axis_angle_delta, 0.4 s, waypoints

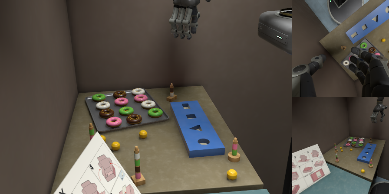R 333 -374 313, 0 1 -100, 65 76 1, 73, tips 0 -56 176, 30 40 178, 0 40 178, -30 40 178. Camera 621 985 629, -7 -91 -40, -100 9 -3

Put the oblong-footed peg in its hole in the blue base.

position: 6.4 -0.6 0.8; rotation: 0.03 -0.06 -1.00 9.3; gripper: 4.3; thumb: 0.0 1.8 0.0; index: 0.0 -1.2 0.0; middle: 0.0 -1.2 0.0; ring: 0.0 -1.2 0.0
